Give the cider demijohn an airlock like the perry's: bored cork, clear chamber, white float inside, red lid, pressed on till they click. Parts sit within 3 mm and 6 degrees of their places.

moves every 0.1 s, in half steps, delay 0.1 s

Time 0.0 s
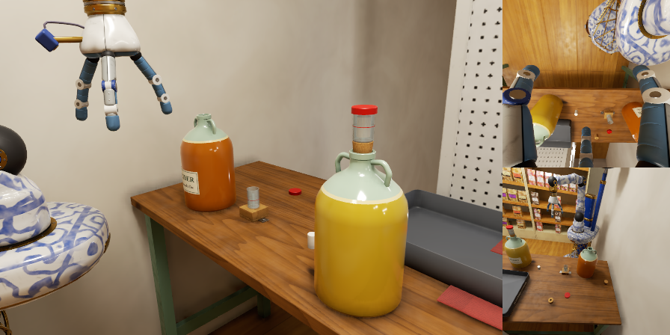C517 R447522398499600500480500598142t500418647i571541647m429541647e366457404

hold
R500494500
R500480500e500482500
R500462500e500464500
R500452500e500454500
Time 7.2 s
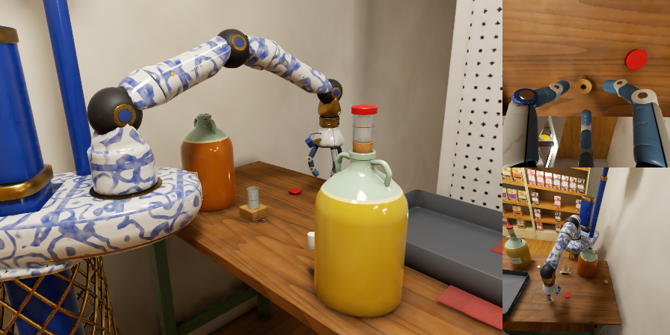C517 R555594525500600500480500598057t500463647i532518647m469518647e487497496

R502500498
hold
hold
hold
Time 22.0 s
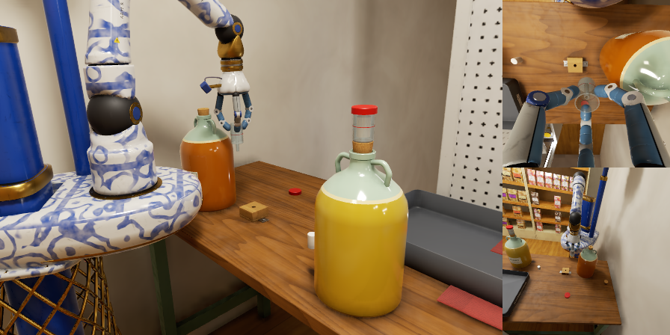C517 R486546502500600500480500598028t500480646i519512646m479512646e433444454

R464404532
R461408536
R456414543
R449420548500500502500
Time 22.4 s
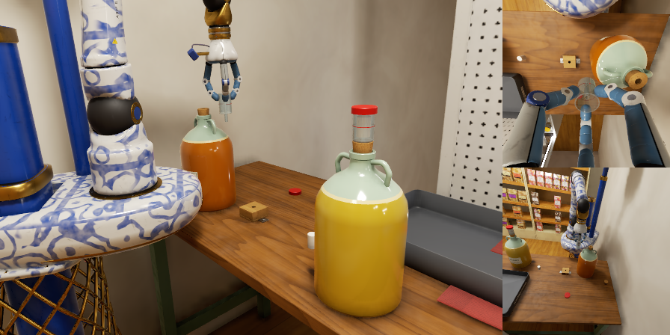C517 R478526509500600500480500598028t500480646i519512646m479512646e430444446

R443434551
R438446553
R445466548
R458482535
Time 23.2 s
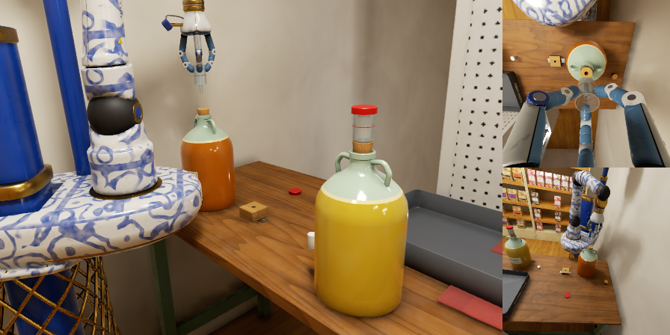C517 R461509524500600500480500598029t500479646i519512646m479512646e429444449

hold
hold
R500524500502500500500
R500548500
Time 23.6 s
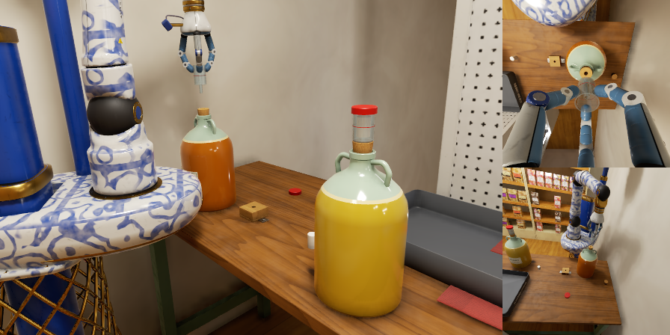C517 R461510524499600500480500598029t500479646i520511646m479512646e429444449

R500552498502500500500t500520490i474485484m529485483
R500546500t499523488i471484481m531483480
R500538500t499526486i468482478m534482476
R500532500t499527485i467481476m535481475
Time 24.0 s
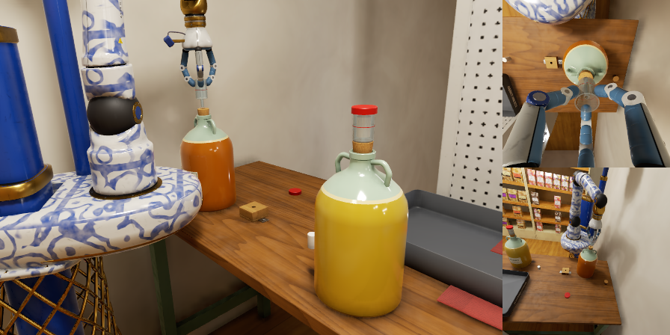C517 R461521524499600501480499598029t500479646i519511646m479512646e429444450

R500530500t499524487i469483479m533482478
R500528500t499519491i475486485m527486484
R500516500
hold
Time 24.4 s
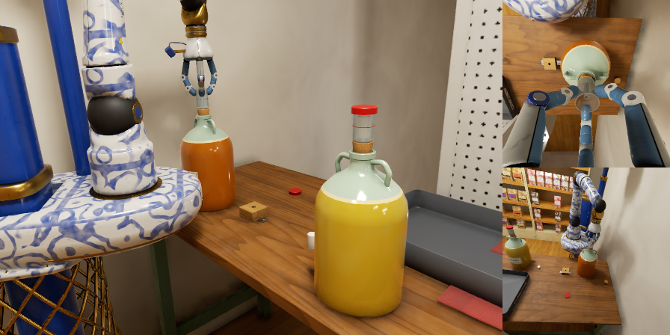C517 R461527524499600501480499598029t500479646i520511646m479512646e429444451

R500502500t499520490i474485484m529485483
R500502500t499523488i471484481m532483480
Rt499527485i466481476m536481475
R500504500
R500508500t499526485
R500514500
R500518500
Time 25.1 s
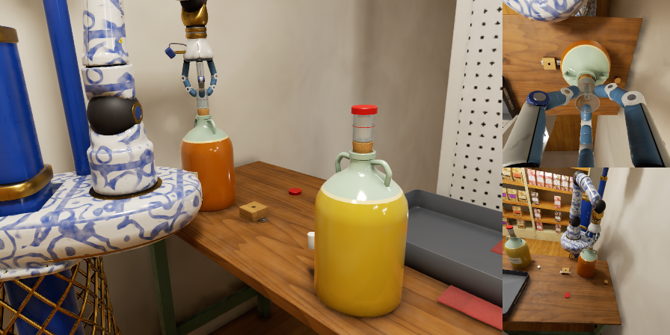C517 R461527524499600502480498598028t500480646i519512646m479512646e429444451

R500522500
R500524502t500526485i467480476m534480476
hold
hold
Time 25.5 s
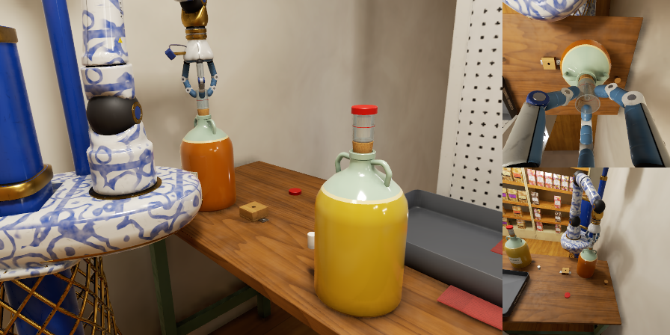C517 R461528524500600502480498598028t500480645i519511645m479512646e429444451

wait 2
R500516500
R498510500
R500506502
R500504500
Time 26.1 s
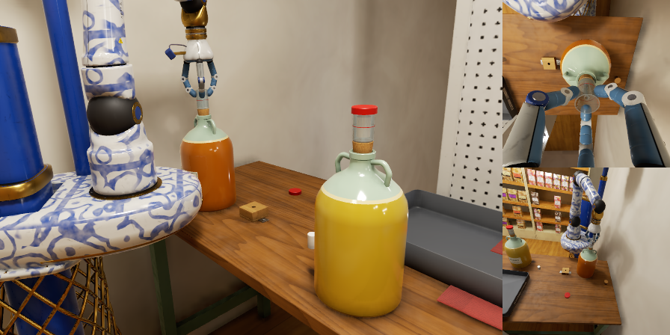C517 R461527524500600502480498598028t500480645i519511645m479512646e429444451

R498504500
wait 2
R500502500t500522490i473484483m529484483
Rt500516493i480488489m522488489
Rt500511496i486492493m515492493
R500502500t500509497i489494496m512494495
R498500500t500507498i492496497m509495497
R498498500t500505499i494497498m507496498
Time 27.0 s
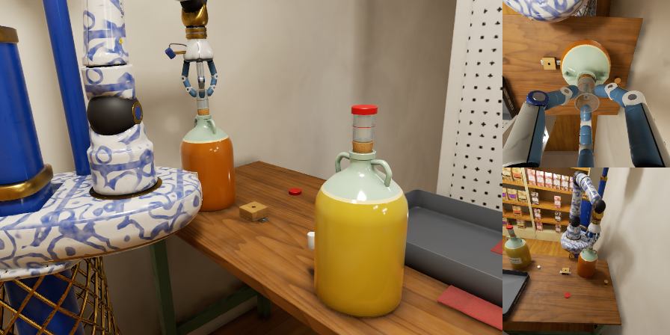C517 R461527524499600501480499598030t500478646i520511646m479512646e429444451

R500496500t500504498i495497498m506497498
R500494500t500504499i496498499
Rt500503499i497498499m505498499
Ri497498499m504498499
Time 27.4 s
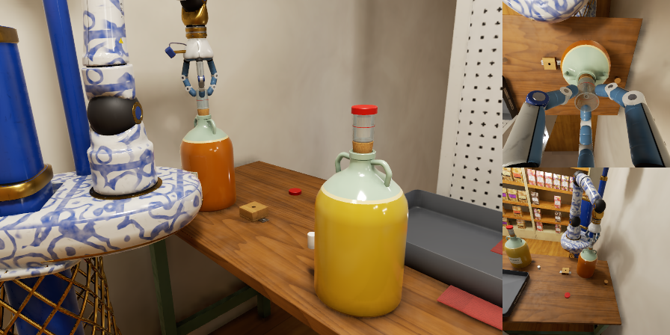C517 R461526524499600501480499598032t500477647i521512647m478512647e429444451

Rt500503499i497498499
Ri498498499
Rt500502499i498499499m503499499
Rt500501500i499500500m501500500
Rt500499500i500501500m499500500
Rt500499500i501501500m499501500
Rt500498500i502501500m498501500
Rt500497500i503501500m498501500
Rt500494500i505503500m496503500
Rt500492499i506503499m495503499
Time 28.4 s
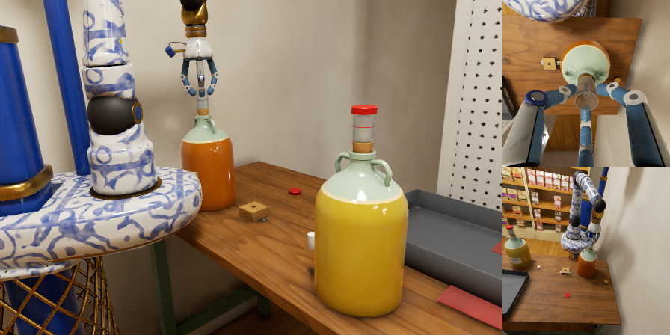C517 R461526524499600501480499598037t500475647i523513647m475514648e429444451

Rm497502499
hold
Ri501501500
hold
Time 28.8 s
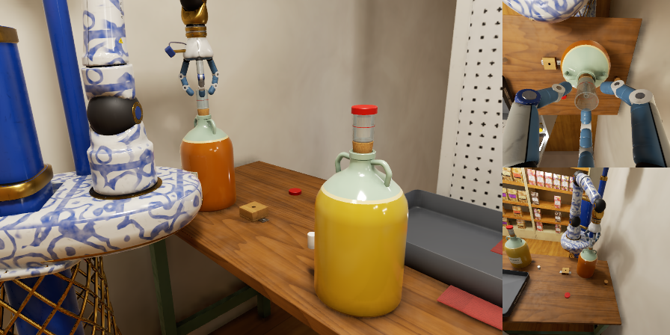C517 R461526524499600501480499598050t500467646i529516646m471516647e429444451

hold
R500472500
R505450495
R527456470
R552476446
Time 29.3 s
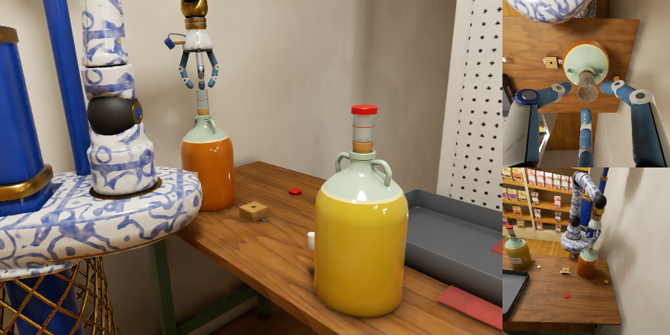C517 R462520523499600502480498598050t500467646i529517646m471516647e429444450

R567494428e504500462
R574508423498500498500e506500466
R574526423
R571540425
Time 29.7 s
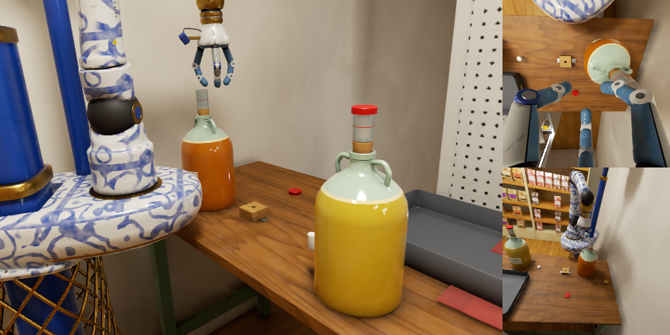C517 R476519508499600502480498598050t500467646i529517646m471516647e429444442

R566556432
R561566439
R556576443
R554582446
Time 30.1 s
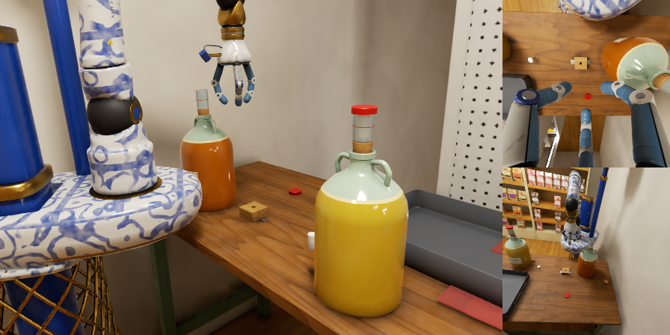C517 R490532494499600502480498598050t500467646i529517646m471516647e430444443

R551584448
R551586448498500498500
R552586446
R552582446498500498500
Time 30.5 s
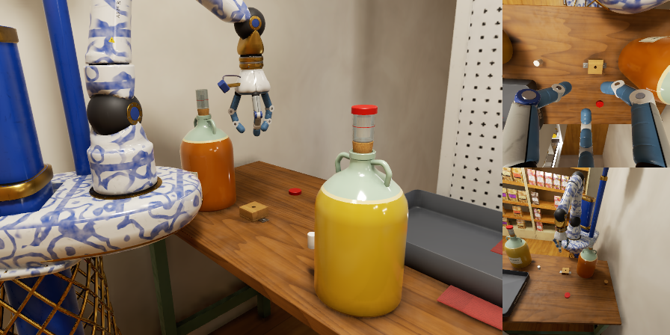C517 R501549482499600501480499598050t500467646i529517646m471516647e435444454

R552582444
R554580444
R555578440
R555576438e585544537
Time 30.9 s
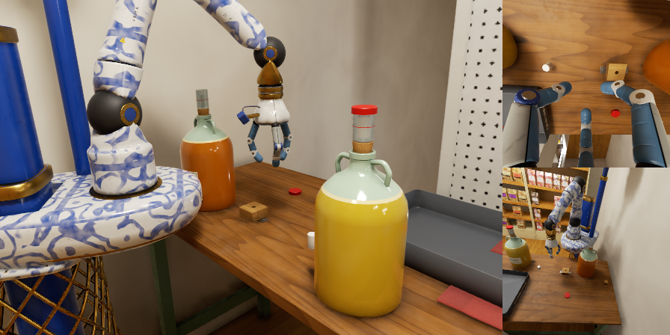C517 R512566470499600501480499598050t500467646i529517646m471516647e448449468

R557574437
R559572437
R557568437
R553566440
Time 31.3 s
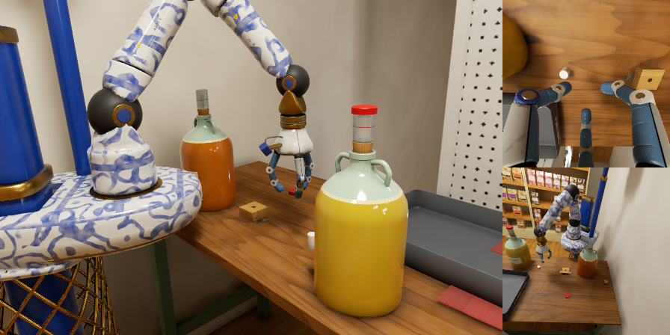C517 R524582457499600500480499598050t500467646i529517646m471516647e467459472

R542558454
R529544470
R514524486
R505510495
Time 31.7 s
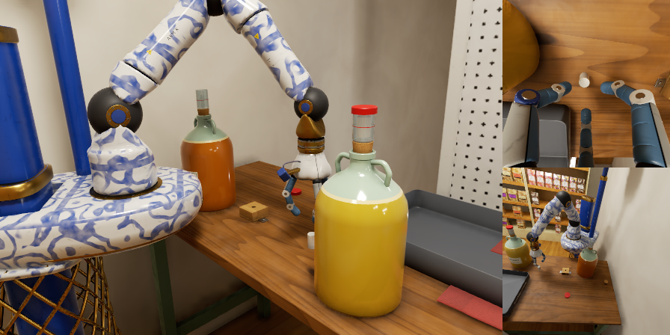C517 R531592448499600500480499598050t500467646i529517646m471516647e481468469

hold
hold
R500518502t500502500i498499500m503499500
R498536502t500504500i496498500m505498500
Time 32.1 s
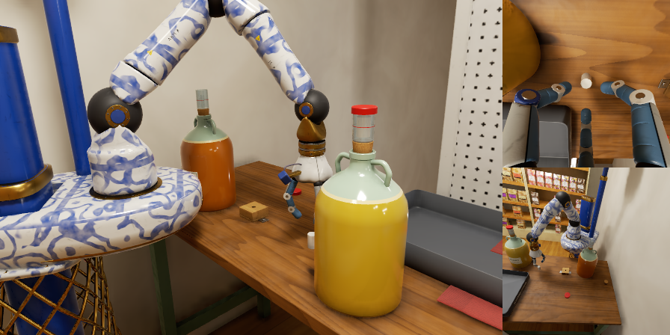C517 R532593448500600500480500598050t500467646i529517646m471516647e482469468

R498544502t500504500
R500540500t500504500i496498500m505497500
R500536500t500504500i496498500m505497500e519524505
R500530500t500504500i496498500m505497500e515520507
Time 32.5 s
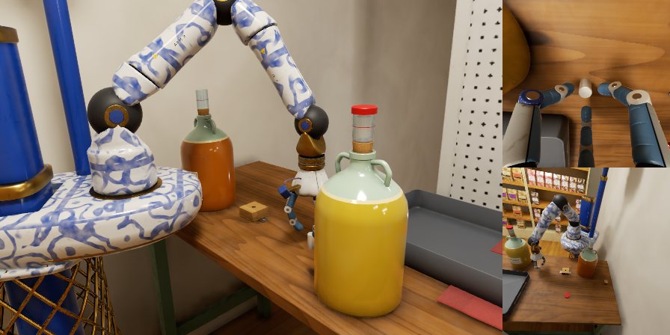C517 R531602448500600500480500598039t500472646i524514646m477514647e487473467

R500518500t500504500i496498500m505497500e510512502
Rt500504500i496497500m505497500e504504499
Rt500504500i496497500m505497499
Rt500504500i496497500m505497499
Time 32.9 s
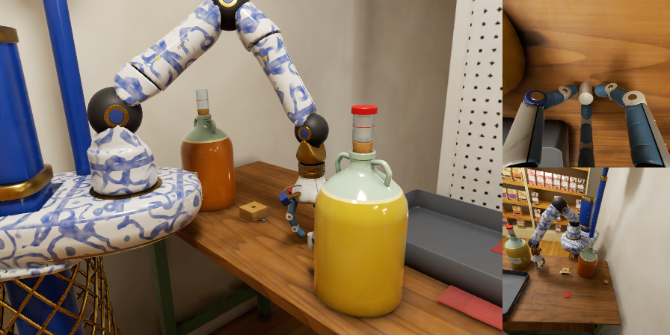C517 R531605448500600500480500598028t500477646i520512646m483510647e489476468

Rt500504500i496498500m504497500
Rt500504500i496498500m504498500
Rt500502500i496498500m504498500
Rt500502499i497498498m503498498
R498496502t500505498i493496496m507496496
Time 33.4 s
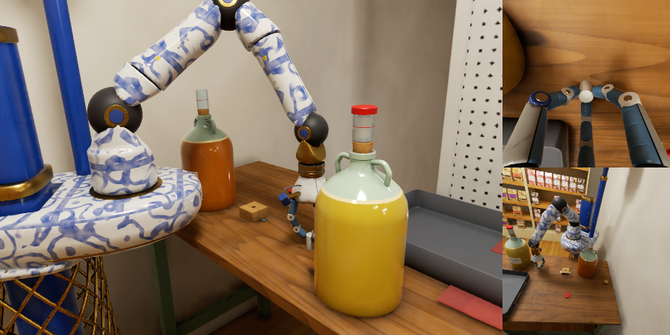C517 R531605448500600500480500598020t500480647i516509647m487508647e489476468

R490474511t500508496i489494494m511494493
R480450521m510494494
R465432539i490494495
R453426553
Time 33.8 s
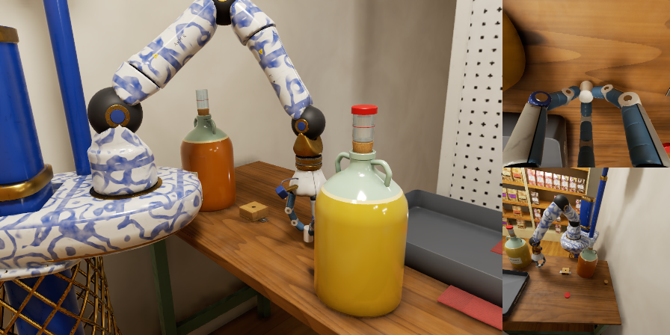C517 R529600450500600500480500598017t500481646i515509646m488507646e484472469

R445422562498500502500m509495495
R443422561
R445420560
R443418559
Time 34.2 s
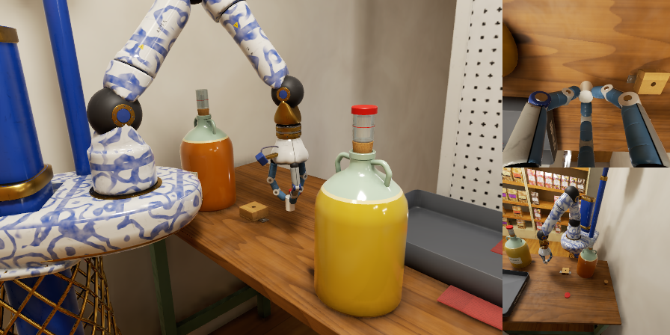C517 R519584462501600500480500598017t500481646i515509646m488507646e466459474

R443418559
R445416560e412462469
R448414558
R448414558
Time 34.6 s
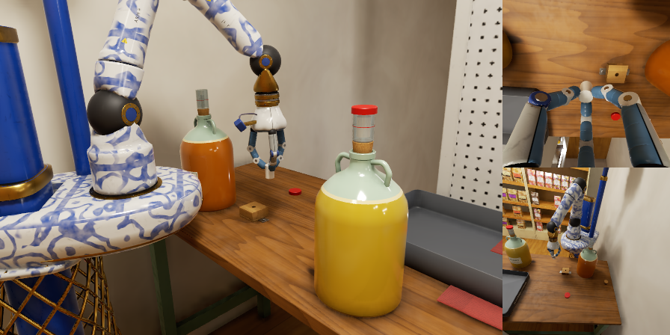C517 R507566475501600500480500598017t500481646i515509646m488507646e446449469

R450414554
R450412555
R450412555
R448410554
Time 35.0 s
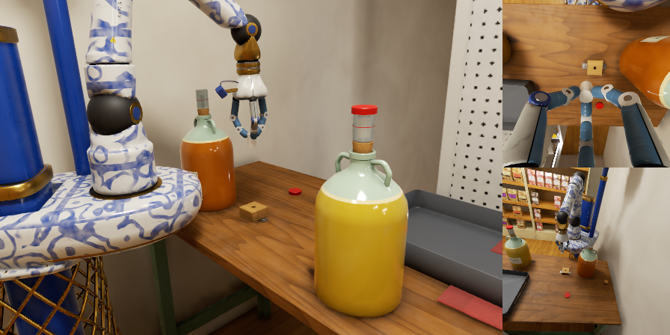C517 R496548487501600500480500598017t500481646i515509646m488507646e434444454

R450412555
R450412555
R448410556
R446414556
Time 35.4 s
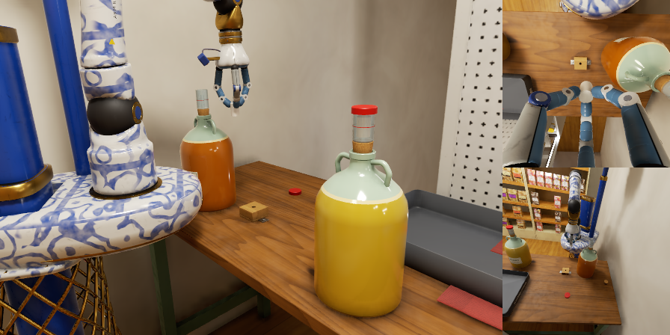C517 R486529498501600500480500598017t500481646i515509646m488507646e431444443

R443418559t500508497m508494496
R440426565
R435440570
R435456572
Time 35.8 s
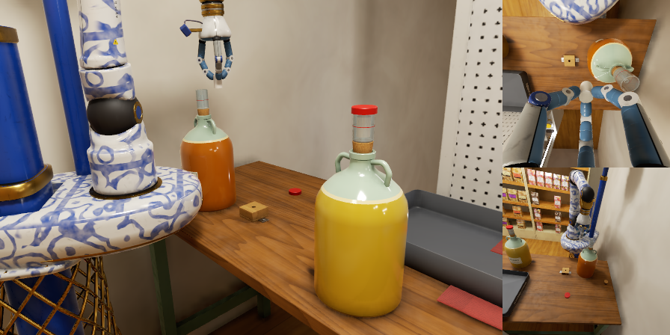C517 R474512511500600500480501598018t500481646i515509646m488507646e430444443

R445476562502500500500
R458490548
R475496526
hold
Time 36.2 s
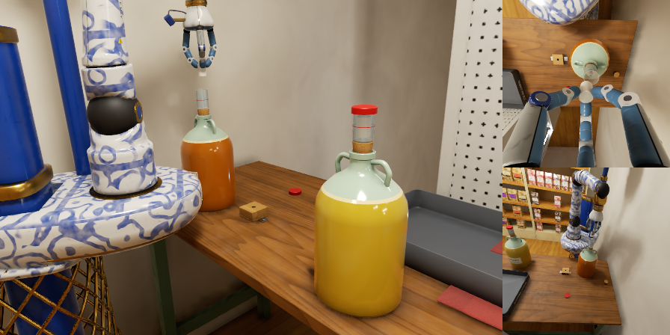C517 R463506524501600500480500598018t500481646i515509646m488507646e429444449

hold
R500500500
hold
hold
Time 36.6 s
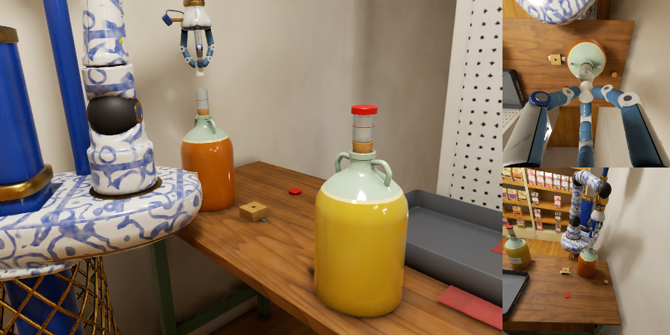C517 R462506525501600500480500598018t500481646i515509646m488507646e429444450

R502520500496500501500
R502540502492500501500
R501546504i491493495m509495495
R500538502
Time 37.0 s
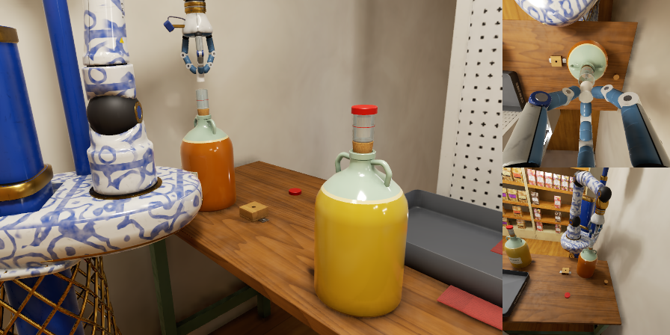C517 R462511525500600496480504598018t500481646i515509646m488507646e429444452

R498532498
R500528498
R500526500
R500524500
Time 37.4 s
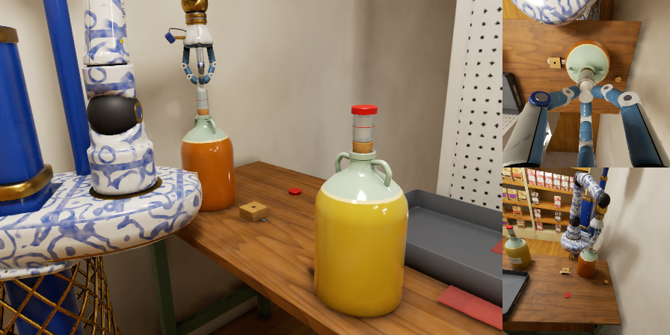C517 R462518525500600496480504598017t500481646i516508646m488507646e429444453

R500514500
hold
hold
Rt500506497i493495496m506496497
R500500500t500502499i498498499m502499499
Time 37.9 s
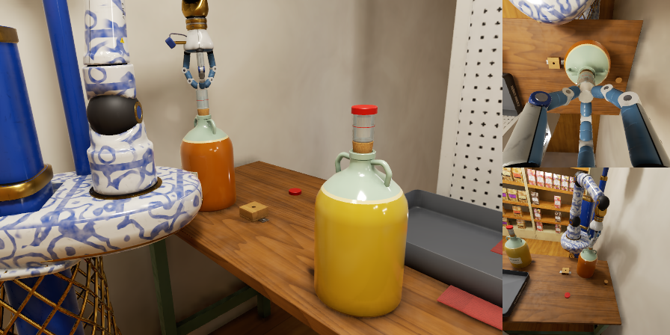C517 R462521525500600496480503598017t500481646i516508646m488507646e429444454

Rt500499500i501500500m499500500
Rt500499500i501501500m499501500
Rt500498500i501501500m498501500
Rt500498500i502501500m498501500
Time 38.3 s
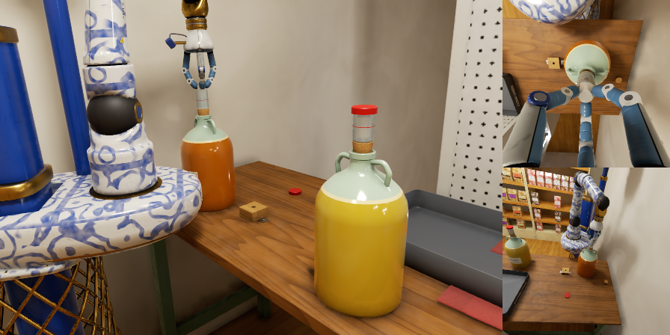C517 R462521525500600496480503598021t500479646i517509646m487508646e429444454

Rt500495500i505503500m494504500
Rt500495500i505503500m492505500
Rt500497500i504503500
hold
